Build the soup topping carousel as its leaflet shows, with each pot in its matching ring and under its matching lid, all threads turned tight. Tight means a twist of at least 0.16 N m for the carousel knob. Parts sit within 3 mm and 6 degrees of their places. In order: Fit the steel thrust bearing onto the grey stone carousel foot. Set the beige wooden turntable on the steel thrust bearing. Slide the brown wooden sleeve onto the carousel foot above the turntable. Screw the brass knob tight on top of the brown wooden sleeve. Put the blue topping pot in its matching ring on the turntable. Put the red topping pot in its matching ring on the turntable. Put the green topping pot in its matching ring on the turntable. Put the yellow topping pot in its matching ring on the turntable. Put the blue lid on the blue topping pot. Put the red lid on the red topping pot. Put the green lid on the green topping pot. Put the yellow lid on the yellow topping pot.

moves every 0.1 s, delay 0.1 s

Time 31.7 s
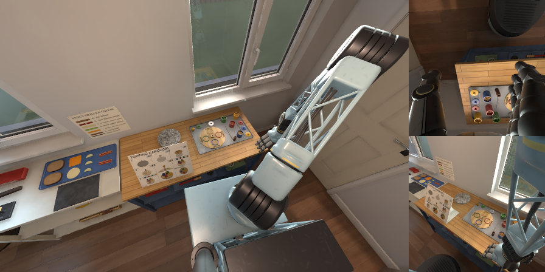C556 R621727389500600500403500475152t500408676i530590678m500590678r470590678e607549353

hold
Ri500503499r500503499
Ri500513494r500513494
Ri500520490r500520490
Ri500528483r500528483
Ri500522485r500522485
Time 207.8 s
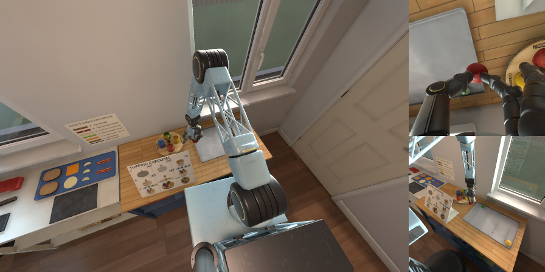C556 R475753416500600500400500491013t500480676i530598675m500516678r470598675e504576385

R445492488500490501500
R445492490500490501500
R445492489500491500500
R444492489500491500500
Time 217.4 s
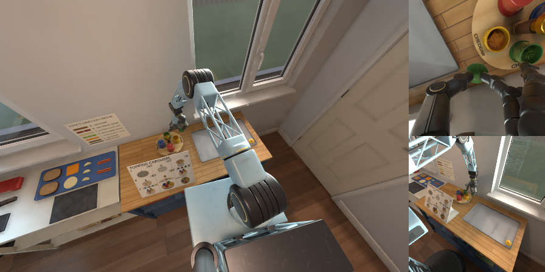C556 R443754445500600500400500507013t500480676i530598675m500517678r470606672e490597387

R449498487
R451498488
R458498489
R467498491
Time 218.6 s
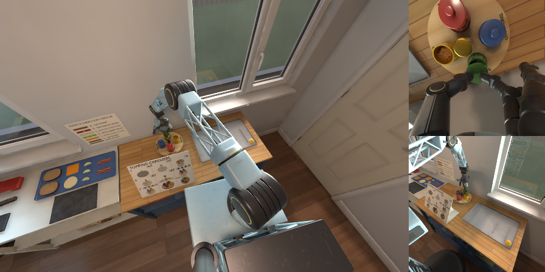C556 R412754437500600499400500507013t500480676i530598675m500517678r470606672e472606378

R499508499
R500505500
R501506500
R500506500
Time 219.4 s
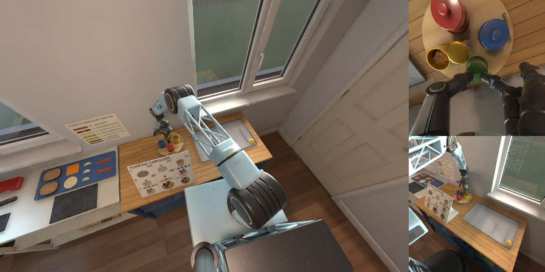C556 R411760436501600499400501507013t500481676i530598675m500517678r470606672e471610378

R500500501500499499500t500504499i500500499m500494498
R500500500500498499500t500501500i500500499m500498500
R500500500500499500500t500499500i500501500m500501500
R501498500500501500500i500501500
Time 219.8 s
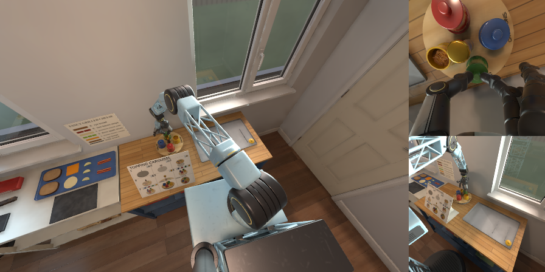C556 R411760436502600499400502506013t500480676i530597675m500517678r470606672e471611378

R503490500500502500500t500499500m500501500
R506481500500502500500t500499500m500501500
R520476500500502500500t500497500m500503500
R536480499500503500500t500495500i500513493m500506500r500509494
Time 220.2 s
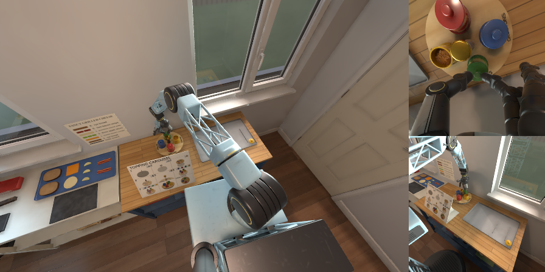C556 R413756436501600499400501507016t500479676i530598675m500518678r470606672e472607378

R549490500499504500500t500495500i500516490r500514490
R555499499499504500500i500516490r500513490
R558505499499504500500i500512491r500510491
R557504499500505500500i500511491r500505496e525482508
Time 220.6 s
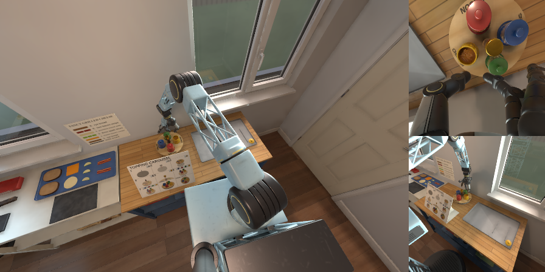C556 R432752436501600499401501513027t500474676i530615665m500524678r470618663e484592382

R558505499500505500500i500506495r500508493
R557504499500505500500
R557505499499505500500i500505496r500504496
R557504499499505500500i500504497
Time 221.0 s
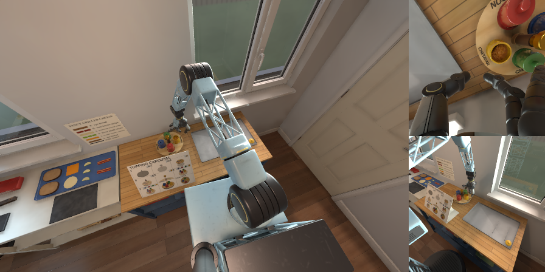C556 R453753436500600499402501519027t500474676i530621660m500524678r470624658e492588385

R558505499500506499500r500501499
R557505498500506499500r500503498
R557505499500506500500r500505496
R557504499500506500500r500502498
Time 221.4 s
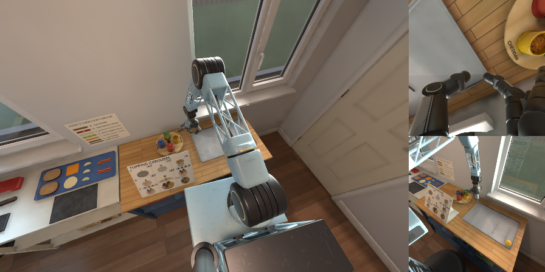C556 R476755436501600499404501526027t500474676i530624657m500524678r470623659e504584389

R558504499500506500500
R556504499500506500500
R557505499500506500500r500502498
R557505499500506500500r500503497
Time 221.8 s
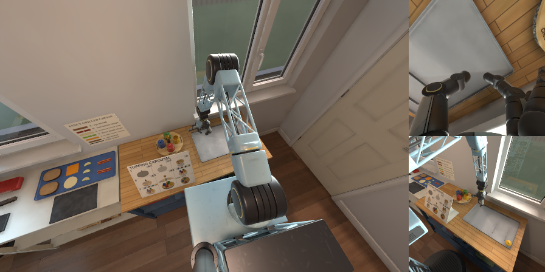C556 R502757436500600500406500535027t500474676i530625657m500524678r470622659e522582393

R558505498499506500500
R557505499500506500500
R557505499500506499500
R557505498500506499500
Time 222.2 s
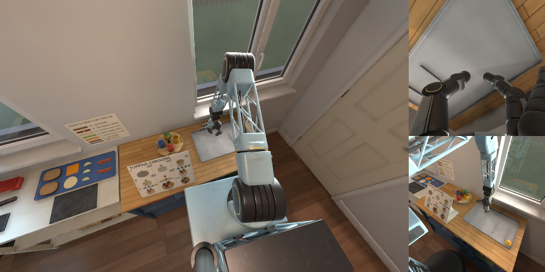C556 R522759436500600499409500542027t500474676i530625657m500524678r470622659e535582394

R557504499500506500500
R557505499500505500500
R557505499500505500500
R556505499500506500500
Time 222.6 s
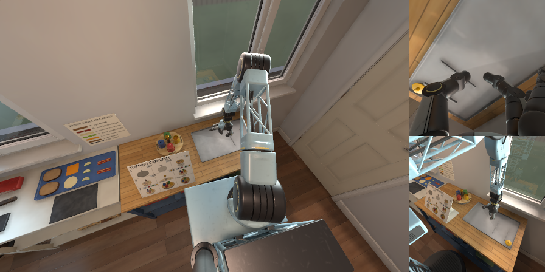C556 R545761436500600499413501549027t500474676i530625657m500524678r470622659e551584394

R557504499500506500500
R557504499500505500500
R557504499500505500500
R557505499500505500500
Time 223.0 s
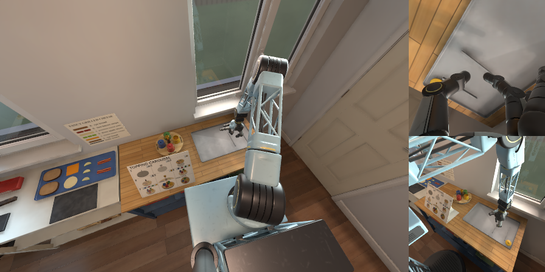C556 R570763436500600499417500556027t500474676i530625657m500524678r470622659e573587392

R557505498501505500500
R557505499501504500500
R554504498500504500500
R550504499500504499500
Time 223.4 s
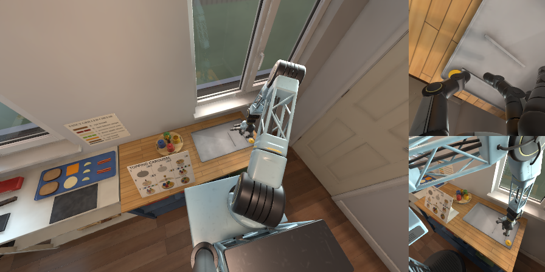C556 R591765435500600500421500561027t500474676i530625657m500524678r470622659e586590388

R541503499
R530502499500502500500
R516501500500501500500
R506501500
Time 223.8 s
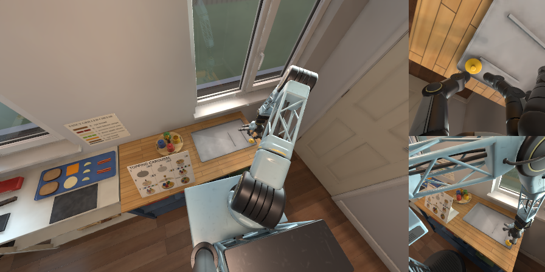C556 R609766435500600499424500565027t500474676i530625657m500524678r470622659e598594384

hold
hold
hold
R501509499
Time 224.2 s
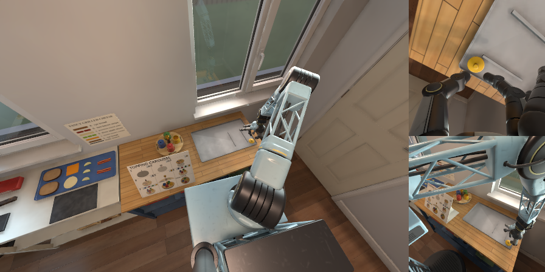C556 R610766435500600499424501565027t500474676i530625657m500524678r470622659e598594384

R501519499501500500500
R501528498
R501529499
R500525499
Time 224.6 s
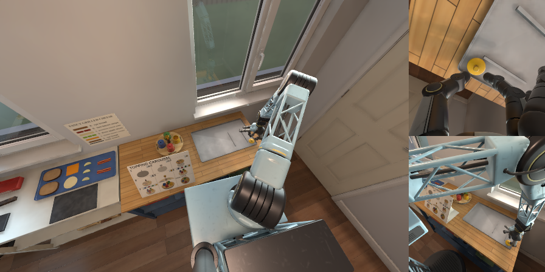C556 R610774435500600500424500565027t500474676i530625657m500524678r470622659e599602385

R499518500
R500509500
hold
hold
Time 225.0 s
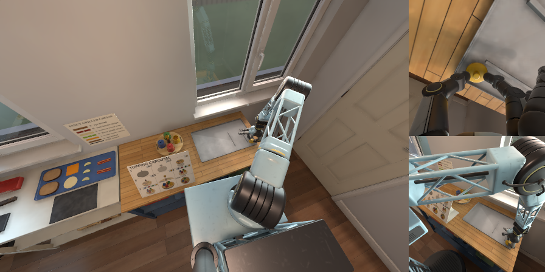C556 R610781434500600500424500565027t500474676i530625657m500524678r470622659e599607386

hold
hold
hold
R499500500
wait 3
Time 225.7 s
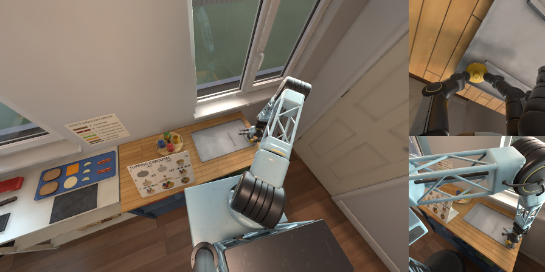C556 R610781435500600500424500565027t500474676i530625657m500524678r470622659e599607386

Rt500504500m500496500r500503497
Rt500505500m500495500
Rt500505500m500495500
Rt500505500m500495500r500503497
Rt500505500m500495500
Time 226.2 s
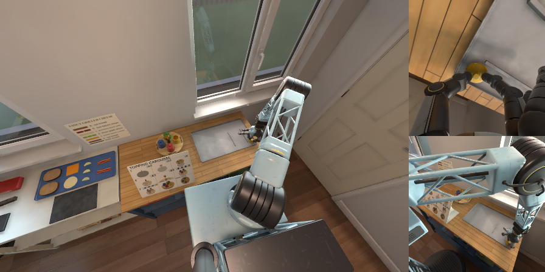C556 R610781435500600500424500565018t500478676i530625657m500520678r470621660e599607386

Rt500505500m500495500
Rt500501499m500498499
Rt500504498i500497503m500493497r500502498
Rt500505497i500493506m500491496r500497502
Rt500505498i500493506r500494505
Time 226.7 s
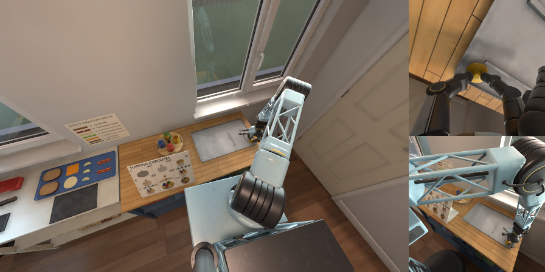C556 R610781435500600500424500565014t500480676i530624657m500517678r470621661e599607386

R499495499t500506498i500492506r500494505
R498487499i500492506r500496503
R491478500500501500500i500492506r500497502
R480472499500502500500i500492505r500497502
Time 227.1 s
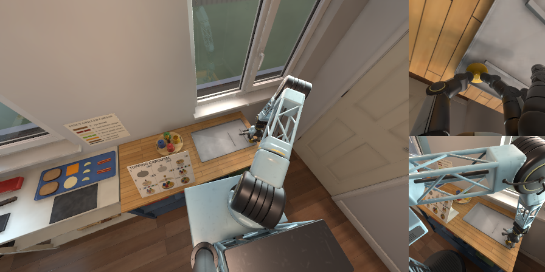C556 R609779434500600500424500565013t500481676i530615665m500517678r470613667e599604386

R466474499500502500500i500492505
R453481499500503500500i500493504r500497502
R446489499500503500500i500493504
R444491499499504500500
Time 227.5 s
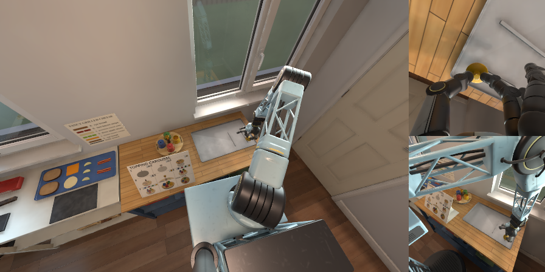C556 R597769434500600501426499567013t500481676i530605671m500517678r470610669e590594388

R444492498499504500500i500495502
R443491499499504500500
R444492498500504500500i500497501
R444492499500504500500
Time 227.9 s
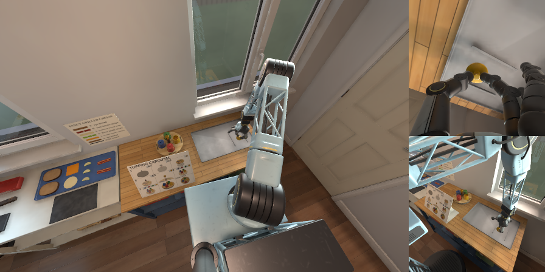C556 R575766433500600500430500571013t500481676i530599674m500517678r470608670e571588392

R444492498500504500500
R443492499499504500500
R444492499499504500500
R444491499500504500500
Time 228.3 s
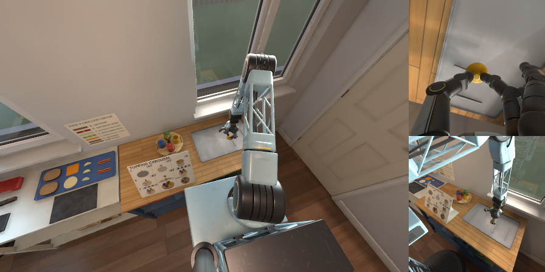C556 R552763432500600500434500575013t500481676i530598675m500517678r470608670e552584394

R444492498500504500500e451491497
R444492498500505501500e451493496
R444492499500505501500e453494494
R444491499500504500500e455494492
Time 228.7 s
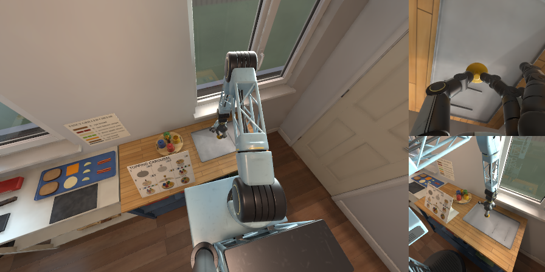C556 R529759432500600500439500579013t500481676i530598675m500517678r470608670e533581393

R444492498500504500500
R443492499500504500500
R444492499500505500500
R444491499500505500500
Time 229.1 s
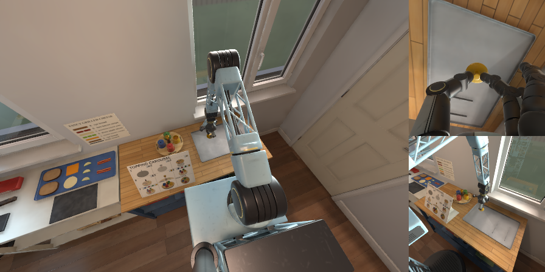C556 R504756431500600500445500583013t500481676i530598675m500517678r470608670e510578388

R444492498500504500500
R444492498500504500500
R444492499500504500500
R444492499500504500500
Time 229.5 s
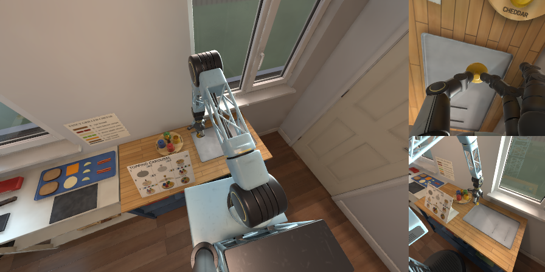C556 R484753430500600500450500586013t500481676i530598675m500517678r470608670e498578384

R444492499501504500500
R444492498501504500500
R444491498500503500500
R444491499500503501500
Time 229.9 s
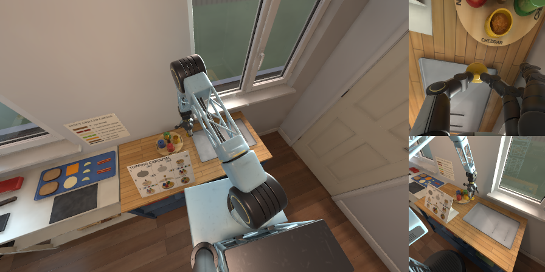C556 R461749429501600500455500589013t500481676i530598675m500517678r470608670e482579377

R446494499500503501500
R449499499500503500500
R459507499500503500500
R475517499
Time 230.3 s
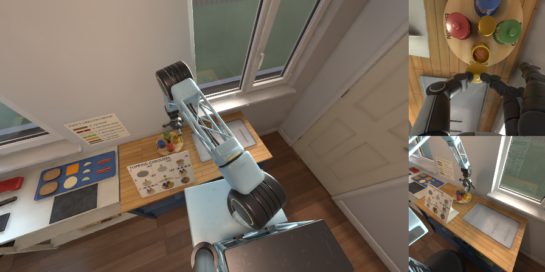C556 R437748428501600500459501591013t500481676i530598675m500517678r470608670e468585369

R491517500501501501500
R499510500
hold
hold
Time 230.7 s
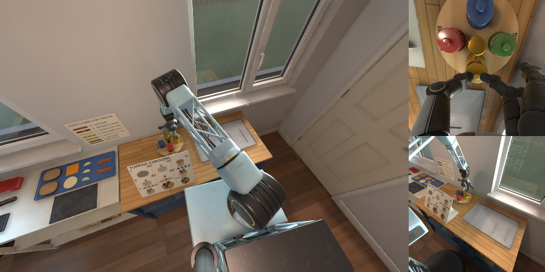C556 R433753428500600500461500592013t500481676i530598675m500517678r470608670e466589369

hold
hold
hold
R501505499498500499500
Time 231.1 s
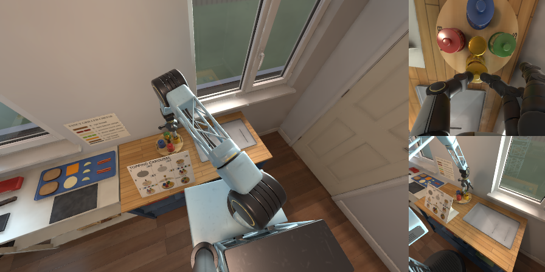C556 R433753428500600500461500592013t500481676i530598675m500517678r470608670e466589369

R502510499497500499500
R502512499
R501508500
R501505499
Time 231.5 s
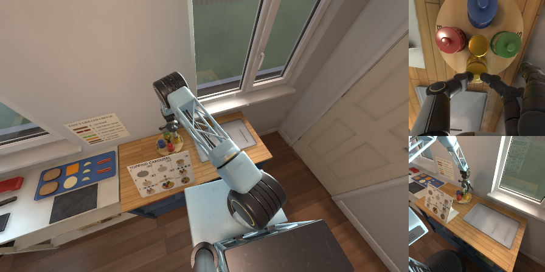C556 R433756428501600498461502592013t500481676i530598675m500517678r470608670e466592370

R500505500
R500506500
R500506500
R500503500
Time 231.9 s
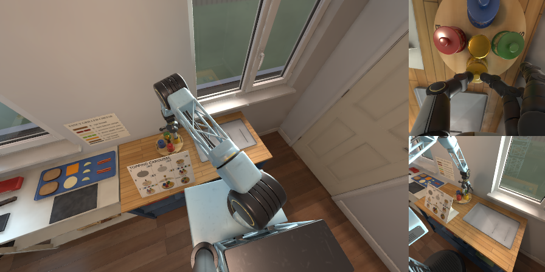C556 R434759427501600498461503592013t500481676i530598675m500517678r470608670e466594371

hold
hold
R500500500500499500500t500504499m500494498
Rt500501500m500498500
Rt500499500m500501500
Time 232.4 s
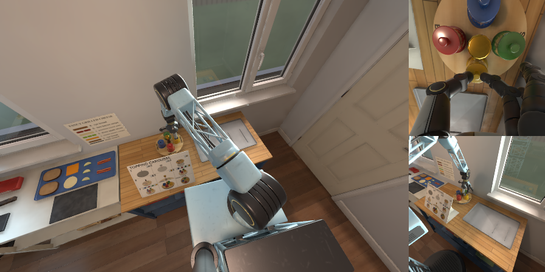C556 R433759428501600498460502592013t500480676i530598675m500517678r470608670e466595371

R500499500500501500500
R498491499t500499500m500501500
R495482498500502500500t500499500m500501500
R492471497500505500500t500497500i500503498m500503500r500502499
R491467495500510500500t500493500i500514492m500507500r500509493
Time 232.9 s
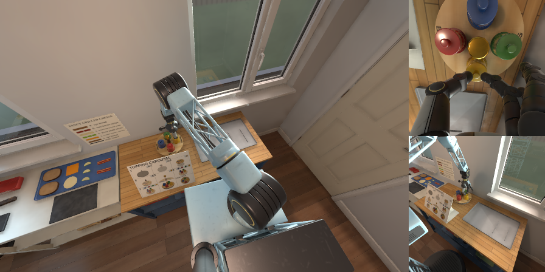C556 R432755427501600498462502592016t500479676i530598675m500519678r470608670e465590369

R490466496500514500500t500490500i500517490m500510500r500512490
R491470496500517500500t500488500i500520487m500512500r500512490
R492473496500518500500t500488500i500514490m500512500r500509492
R492474496500518500500t500488500i500509493m500512500r500506495
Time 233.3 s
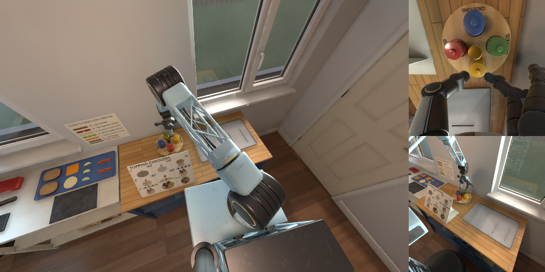C556 R428742426500600498482502598038t500469676i530617663m500530678r470620661e463580363

R492475496500518499500t500490500i500505496m500509500
R492475497500518499500t500494500e488486481
R490475496500518500500
R490475497501518500500
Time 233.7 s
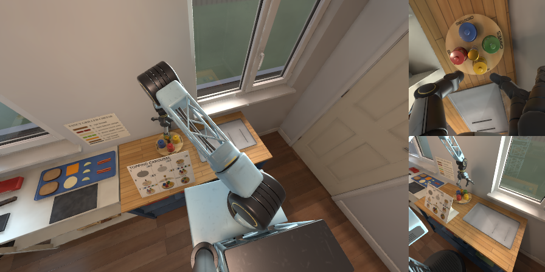C556 R425733424500600498504502600057t500459676i530624657m500539678r470624657e460576358

R490474496501518500500
R488473496501517499500
R487474496500515500500
R488480495500512500500
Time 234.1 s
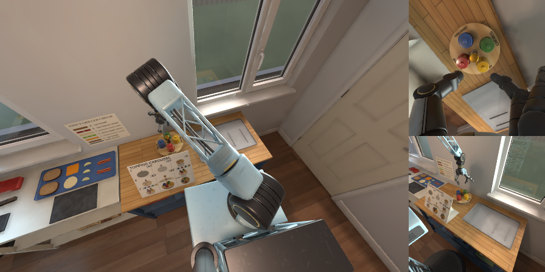C556 R421722423500600500529500596059t500458676i530624657m500540678r470624657e457570350

R493488498500507500500
hold
R500500500
hold
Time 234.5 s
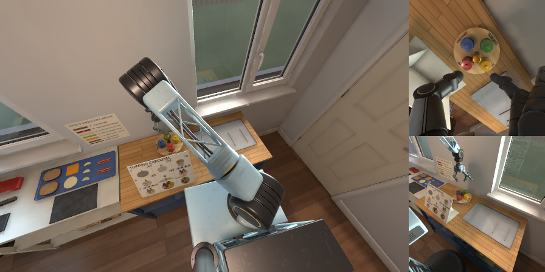C556 R418717421500600500540500592059t500458676i530624657m500540678r470624657e455567347

hold
hold
hold
hold
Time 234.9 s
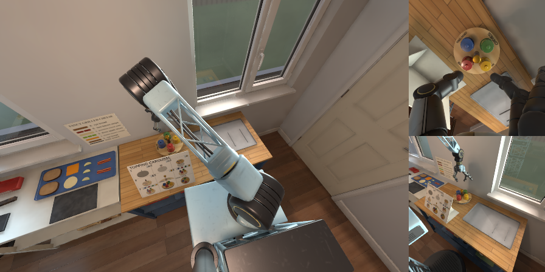C556 R418717421500600500540500592059t500458676i530624657m500540678r470624657e455567347

hold
hold
hold
hold
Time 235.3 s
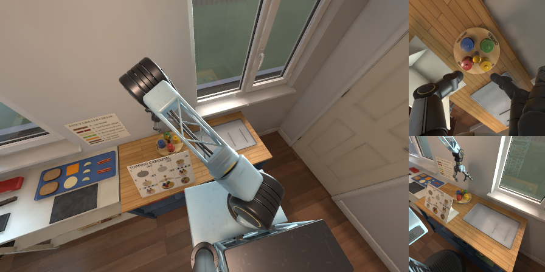C556 R418717421500600500540500592059t500458676i530624657m500540678r470624657e455567347

hold
hold
hold
hold
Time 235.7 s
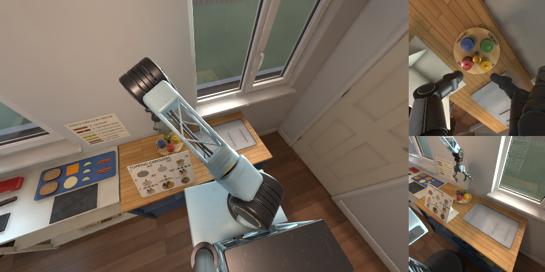C556 R418717421500600500540500592059t500458676i530624657m500540678r470624657e455567347

done
